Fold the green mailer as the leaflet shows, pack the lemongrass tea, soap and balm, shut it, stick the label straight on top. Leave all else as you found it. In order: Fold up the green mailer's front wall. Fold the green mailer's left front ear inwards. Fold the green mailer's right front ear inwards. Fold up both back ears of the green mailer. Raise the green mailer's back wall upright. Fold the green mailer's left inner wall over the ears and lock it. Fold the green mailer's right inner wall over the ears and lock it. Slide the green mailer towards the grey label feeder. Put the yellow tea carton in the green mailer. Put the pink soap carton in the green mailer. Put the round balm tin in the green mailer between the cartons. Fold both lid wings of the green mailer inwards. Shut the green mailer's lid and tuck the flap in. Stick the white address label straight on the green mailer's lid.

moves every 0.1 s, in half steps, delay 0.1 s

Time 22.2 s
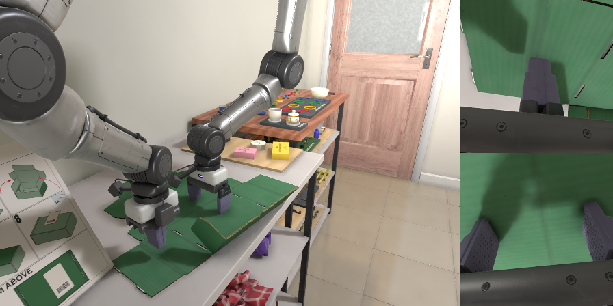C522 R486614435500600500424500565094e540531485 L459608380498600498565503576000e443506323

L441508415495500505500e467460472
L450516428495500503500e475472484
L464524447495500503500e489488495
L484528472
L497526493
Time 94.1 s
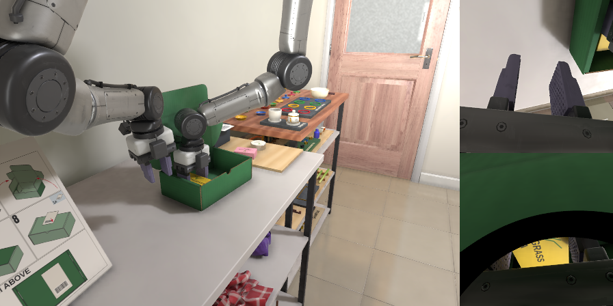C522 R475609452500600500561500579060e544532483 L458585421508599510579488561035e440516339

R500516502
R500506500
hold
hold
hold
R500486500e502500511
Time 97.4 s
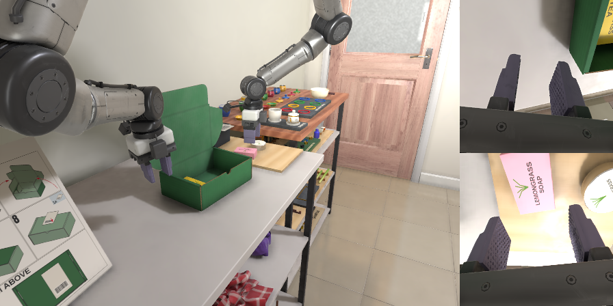C522 R520597515500600500529501596066e585503529 L458585421508599510579487561035e440516339

R474542507500500500497
R479550504
R489550502
R498542500
R500528502502500500497
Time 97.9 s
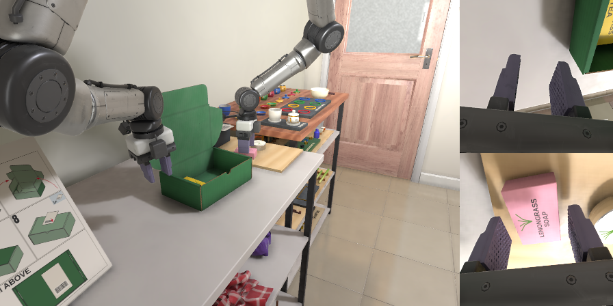C522 R516607516500600499529501596063e579509526 L458585421508599510579488561035e440516339

R500514502
R502504500500500500497
hold
R500500500500500500497
hold
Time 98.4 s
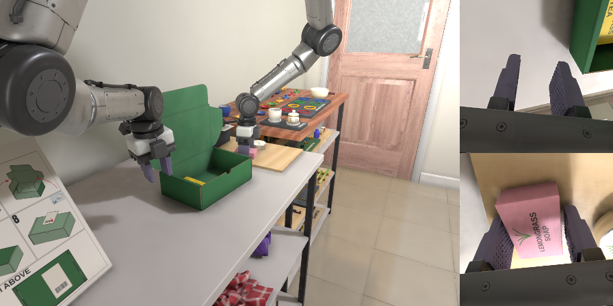C522 R516611516500600500529500596057e577511525 L458585421508599510579487561035e440516339

R498500500500500500497
hold
R500498500500500500497
hold
hold
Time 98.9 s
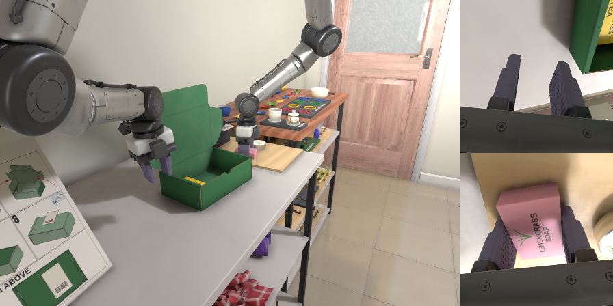C522 R516611516500600500529500596049e577511524 L458585421508599510579487561035e440516339

R500488500
R498474498
R498450491500504500500
R492430480500506500500
R483422455500512500500e516484510
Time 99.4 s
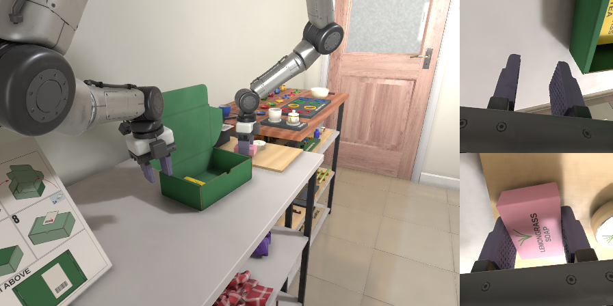C522 R515603515500600500531500595049e581508527 L458585421508599510579487561035e440516339

R473428435500518500500
R461446416498522500500
R452468410498524500500
R443490406500524500500
R438502407500524500500
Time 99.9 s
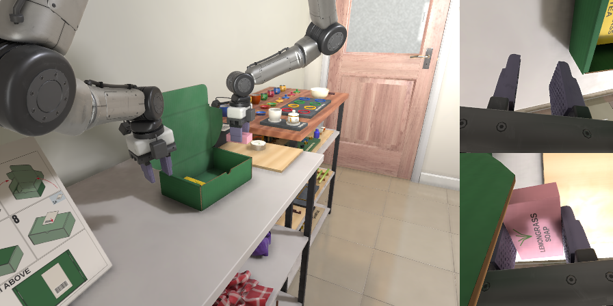C522 R508590499500600500545501590049e580511522 L458585421508599510579487561035e440516339

R441508413500520500500
R446508427500518500500
R462506449500514500500
R476504468500508500500
R491502486500504500500
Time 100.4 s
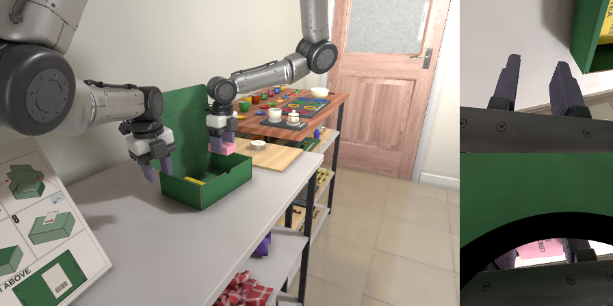C522 R495591479500600500560500580049e569523506 L458585421508599510579488561035e440516339

R497500495
hold
hold
hold
R500512500
R500528500e492502500
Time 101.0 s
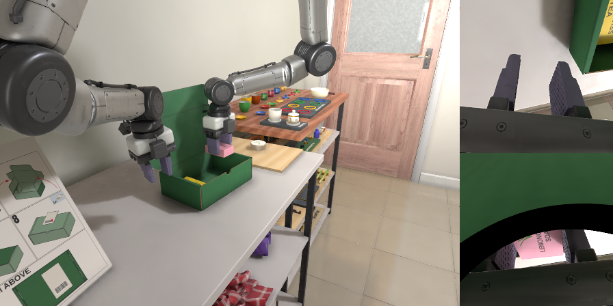C522 R493591477500600500561500579049e568525504 L458585421508599510579487561035e440516339

R500556498
R500572500
R500572498
R500560500
R500544500
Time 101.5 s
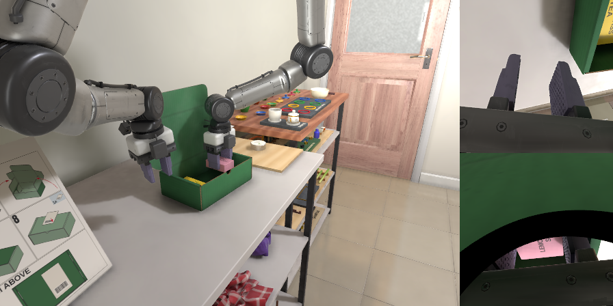C522 R493605477500600500561500579049e564526502 L458585421508599510579488561035e440516339

R500530500500500500509
R500516500
hold
hold
hold
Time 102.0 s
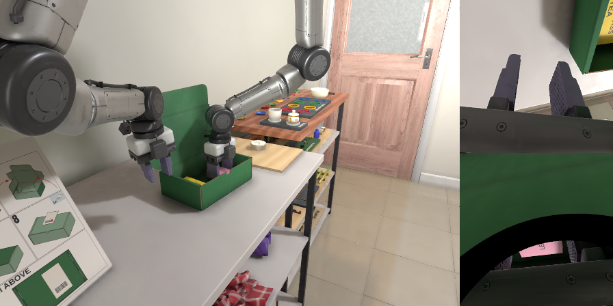C522 R493612477500600501561500579058e562527499 L458585421508599510579487561035e440516339

hold
R498492500
R498476500
R500448500
R502426502e523486527
R510414512500494500500
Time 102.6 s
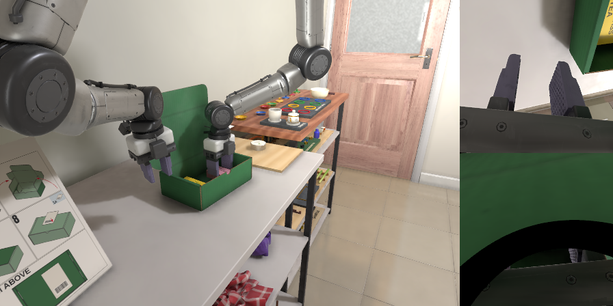C522 R493604477500600500561500579058e565526502 L458585421508599510579487561035e440516339

R518418529500488500518
R537446555500480500500
R552478579500472500500
R562496593500466500500
R563498596500464500500
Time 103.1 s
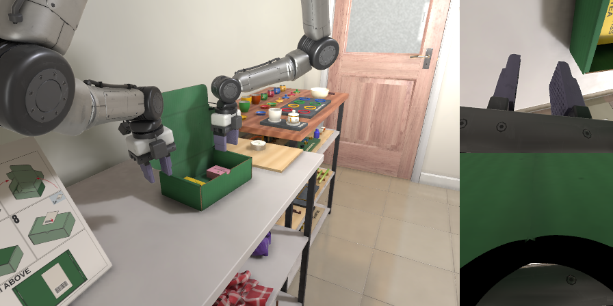C522 R500591487500600500550500587062e573519514 L458585421508599510579487561035e440516339

R564498594500464500500
R564500592500466500500
R564504592500466500500e530434560
R562508593500464500500
R562512593500464500500
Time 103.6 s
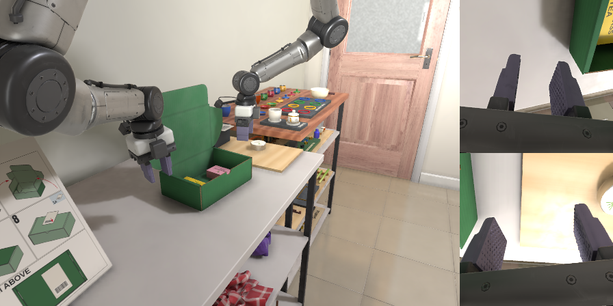C522 R516591511499600500521500598076e583503531 L458585421508599510579487561035e440516339

R560516589500464500500
R556516582500466500500
R547514574500470500500
R536512553500478500500
R524508532502486500500
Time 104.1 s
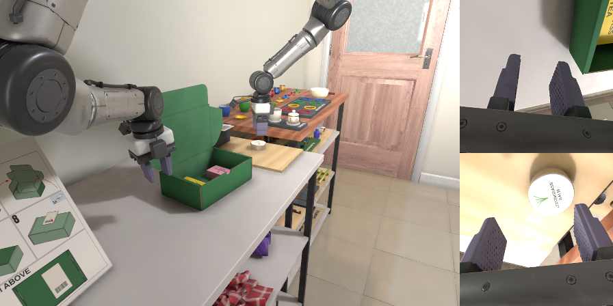C522 R530594533500600499490501600076e588490540 L458585421508599510579487561035e440516339

R509504514
R503502505500498498500
hold
R500500500500500500500
hold
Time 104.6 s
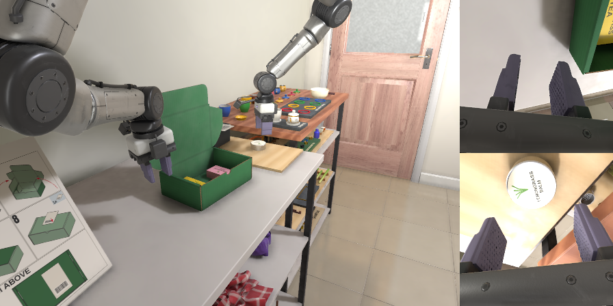C522 R533596538500600500484500599076e588489541 L458585421508599510579487561035e440516339

hold
R493508496
R485516495
R475532493
R473542494500500500497
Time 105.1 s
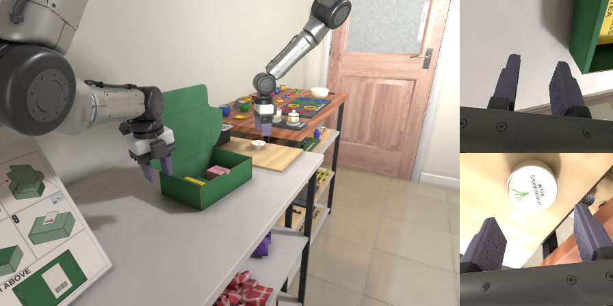C522 R531598537500600500484500599076e586492539 L458585421508599510579487561035e440516339

R479550495500500500496
R488550497
R498542500
R500528500
R502514502500500500497
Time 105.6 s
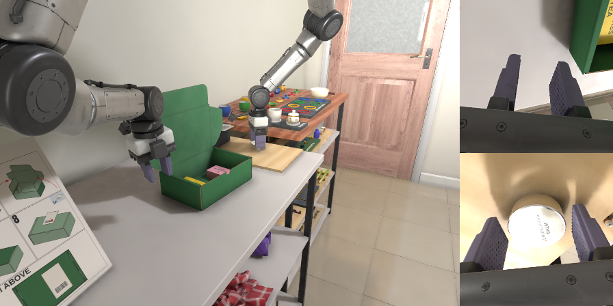C522 R528610536500600500484500599072e580500535 L458585421508599510579488561035e440516339

R500504500
R500500500500500500497
hold
R500500500500500500497
hold
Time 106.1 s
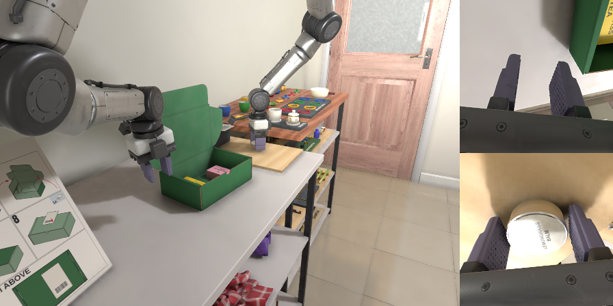C522 R528611536500600500484500599066e579501535 L458585421508599510579487561035e440516339

R500500500500500500497
hold
R500498500500500500497 L500500500500502500500
R500488500 L500498502500506500500
R500474498 L497494503502510500500
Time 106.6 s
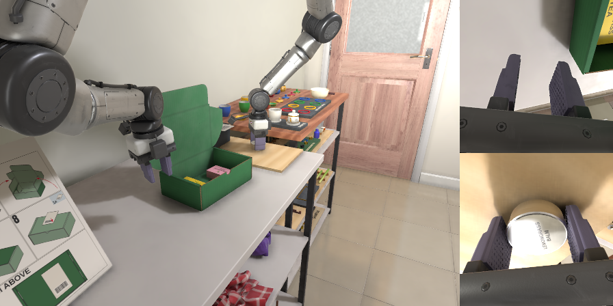C522 R528611536500600500484500599060e579501535 L458585421508599510579487560035e440516339

R496452489500496500496 L494488509504518501500
R490436471500490500509 L494482511503528503500
R479432444500480500500 L491476514503534505500
R472440420500472500500 L491476514505538503500
R464452404500468500500 L489476514505540503500
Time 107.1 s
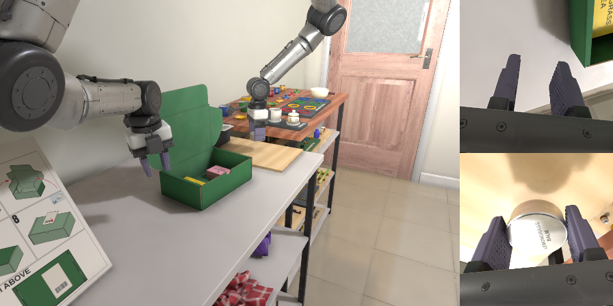C522 R525597528500600500474500597059e584495538 L456581424508599511590488541035e434514341

R458460403500468500500 L491474514505540505500e461488518
R449474403500470500500 L490474516505538505500
R443486404498472500500e455546480 L490476516505538503500
R437496402498474500500e444554474 L491476514505538503500
R436502406500474500500e437556468 L490474516505540503500
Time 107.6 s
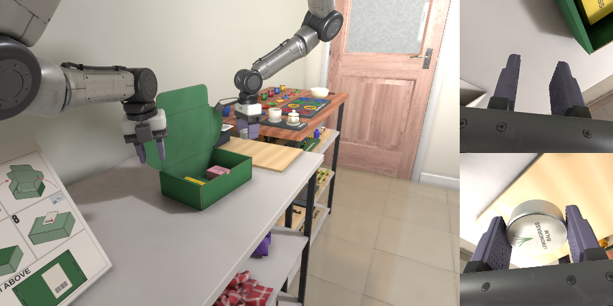C522 R515589506500600500451500587060e579501535 L454575427509599513599490510035e426512345

R436504406500474500500 L490474516503540505500
R434504408500474500500 L491476514503540505500
R432504409500474500500 L491476514505538503500
R431506411500474500500 L491476514505538503500
R434504416500476500500 L490474516505538503500
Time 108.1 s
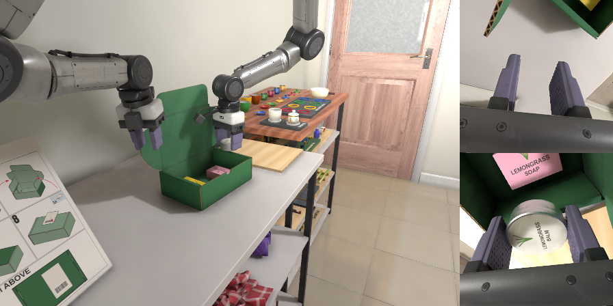C522 R497590479500600500431500572060e558518522 L451568431510599514596494472035e417508350

R444504428500478500500 L490476516505538503500
R460502448500484500500 L491478514505536503500
R474502468500490500500 L493480513503532503500
R489500485 L496484509502524502500
R497500495 L498490508502516502500
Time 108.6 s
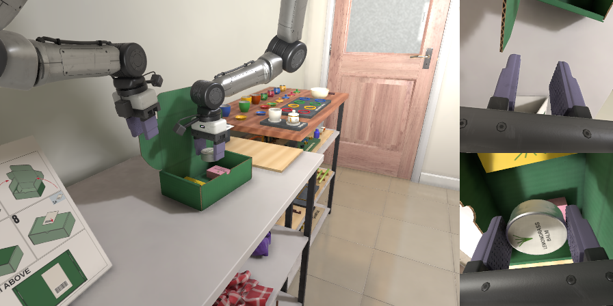C522 R486591465500600500421500561060e547523515 L449563434511598515583499445035e413505353

hold
L500498502
L498500500500500500500
hold
R500502500
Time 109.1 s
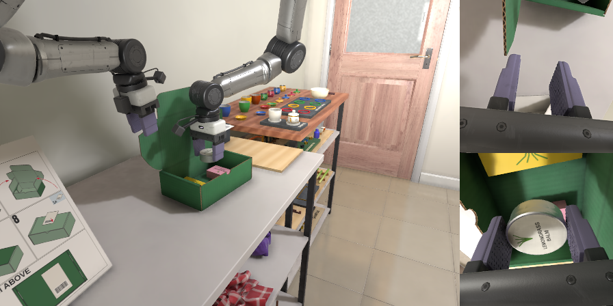C522 R485591465500600500421500561060e547523514 L449561435511598514579500439035e411504354

R500512498
R500528498
R501554496
R500574500
R500572500
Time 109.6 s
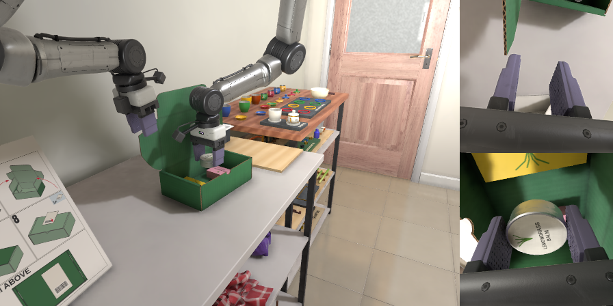C522 R486599464500600500421500561060e545525510 L449562435511598514579500439035e411504354

R500558500
R500544500
R500532500500500500510
R500516500500500500509
hold
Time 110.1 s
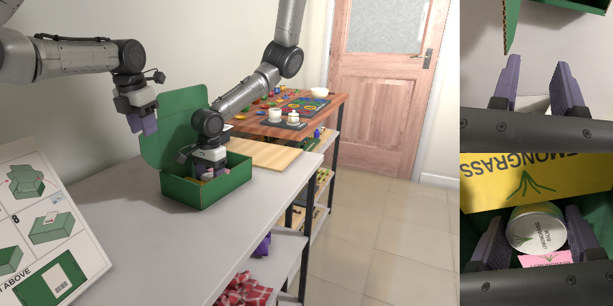C522 R486612465500600500421500561060e543526506 L449562435511598514579500439035e411504354

hold
hold
hold
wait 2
R500488500
R500470500
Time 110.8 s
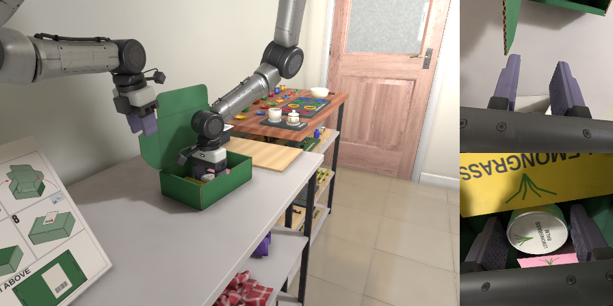C522 R486612464500600500421500561069e543526506 L449562435511598514579500439035e411504354

R500442502e508488528
R501420504e512484539
R510406519498500502500
R521404533495500503461
R535414555493500505500
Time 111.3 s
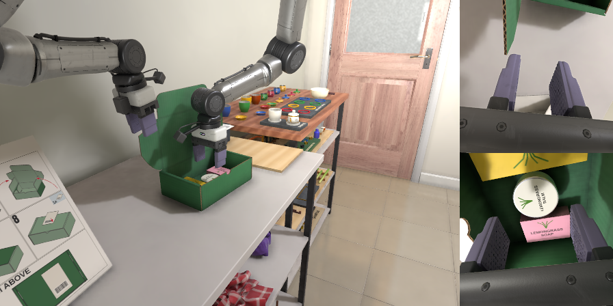C522 R487594466499600499421500561069e547523514 L449562435511598514579500439035e411504354

R544428571490500506500
R550434580490500506500
R550434582490500506500 L500500502500500500495
R548436580489500506500 L494500507
R548436580489500506500 L487500514
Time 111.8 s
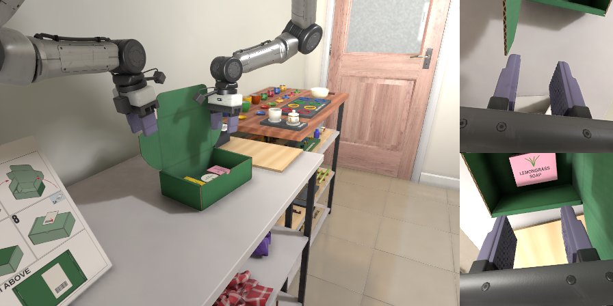C522 R498575485494599491421501561046e563509532 L449562435511598515579500439033e411504354

R539438584490500506500 L479500522498500498500
R521442584490500506500 L473498529
R481460576 L474498527498500498500
R449480563 L483500521
R444494539 L490500508
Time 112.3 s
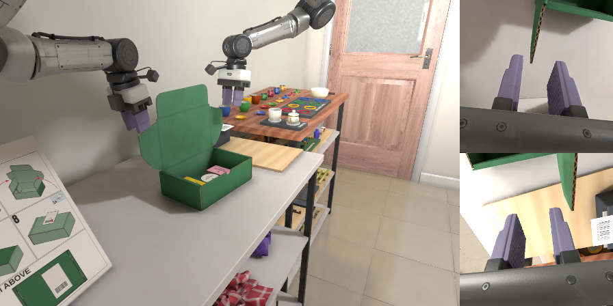C522 R500561506490598483421502561030e574490547 L443562442513598513579498439030e409504359

R464498525
R485500513
hold
hold
hold
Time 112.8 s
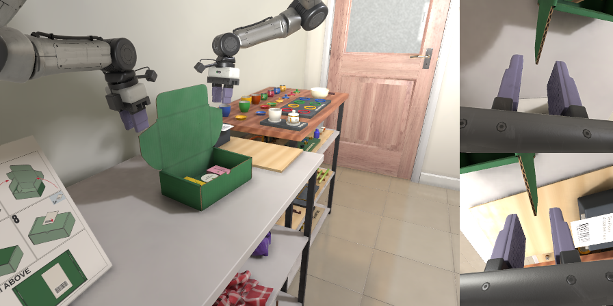C522 R495561510490598483421502561030e571490547 L442561442513598513579498439030e409504360

R499506496500502500500 L505508503
R498514489500504500500 L508516510500498500500
R492524482500504500500 L515526516
R486532479500502500478 L518532520500498500478
R484530480 L516528520
R489522485 L511520515
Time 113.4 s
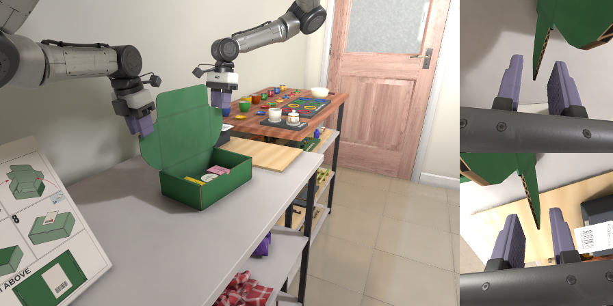C522 R493566507490598484422502563030e568494545 L445566445513598514580498440030e411507363

R493510492 L505510507
hold
R500500500
L500500500
hold
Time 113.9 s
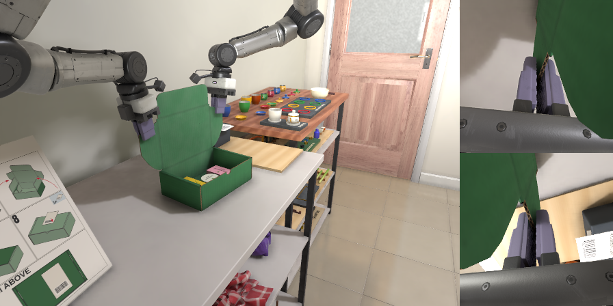C522 R491569504490598484422502563006e567497544 L447569447513598514580498440006e413509365

hold
R500500500500500500497 L500500500500500500497
hold
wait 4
R500500500500502500508 L500500500500498500508
R502500498500506500500 L500500498500494500500
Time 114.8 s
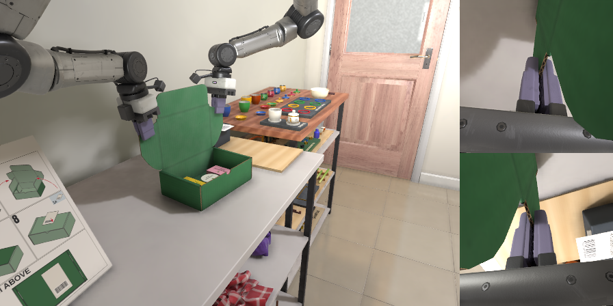C522 R491569504490598484422502563002e567497544 L447569447513598514580498440002e413509365

R503500497500516500500 L503500497500486500500
R505500495500524500500 L507500495500476500500
R508500492500532500500 L510500494498466500500
R508500490500538500500 L511500494498462500500
R508500490500540498500 L513500495498460500500
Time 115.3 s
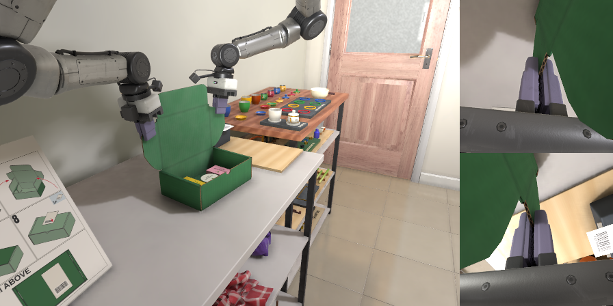C522 R493568503487598486436502576002e569498542 L448569446510598515590498457002e416511363

R506500489500540498500 L513500497498458500500
R506500489500542498500 L513500497500458500500
R505500487500542498500e510512484 L515500499500460502500
R505500487500542498500 L515500499498460500500
R503500486500540498500 L514500501498458500500
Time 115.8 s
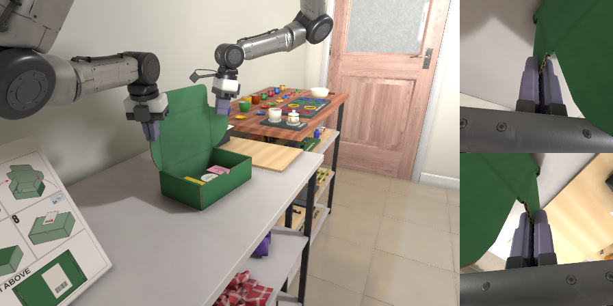C522 R494568500484598492467502594002e573501538 L451569445503599517600498491003e423516360

R501500486500540498500 L514500501498458500500
R501500486500540498500 L514500501500460502500
R501500486500540498500 L514500503500460502500
R501500486500540498500 L514500503498460500500
R499500485500540498500 L513500505498460500500
